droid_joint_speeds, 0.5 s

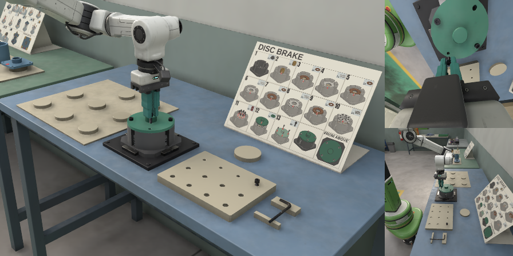R joints -30 63 97 119 -63 -97 -172, 608 -198 135, 0 0 -100, 99 -11 0, 12. Torso joints 565. Base. Camera -156 -1061 641, 66 61 -43, 69 -73 3

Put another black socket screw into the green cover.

[-0.05, -0.05, 0.04, -0.01, 0.06, 0.02, 0.01, 1.00, -0.001, 0.000, 0.000, 0.000]
